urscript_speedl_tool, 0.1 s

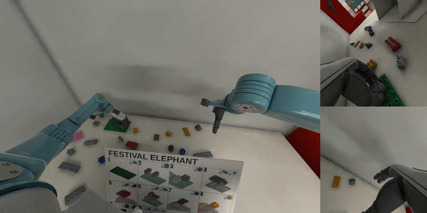R 229 327 300, 0 100 0, 40 0 92, 96, tips 15 -12 123, 21 106 124, 4 106 125. L -251 561 458, 0 100 1, -99 0 12, 24, tips 16 -27 124, 24 -66 125, 6 -66 124. Base. Camera 586, 0 65 76, 100 0 0

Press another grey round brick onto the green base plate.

speedl(in_tool([0.000, 0.000, 0.000, 0.00, 0.00, 0.00]), a=5) # right
rq_move(0) # right
set_thumb([0.000, 0.000, 0.000]) # right
set_index([0.000, 0.000, 0.000]) # right
set_middle([0.000, 0.000, 0.000]) # right
speedl(in_tool([-0.004, -0.001, -0.017, 0.00, 0.00, 0.00]), a=5) # left
rq_move(189) # left
set_thumb([-0.006, 0.049, 0.011]) # left
set_index([0.004, -0.031, 0.005]) # left
set_middle([-0.002, -0.030, 0.006]) # left
set_base([0.000, 0.000, 0.00])
